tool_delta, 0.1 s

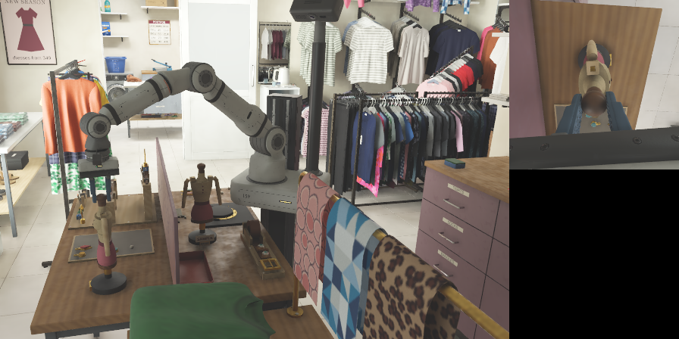R -457 483 1277, 0 100 0, -92 0 -39, 30. Base. Camera 786, 1 29 96, 100 -2 0

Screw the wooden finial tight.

R501500500500500559470 B500500500
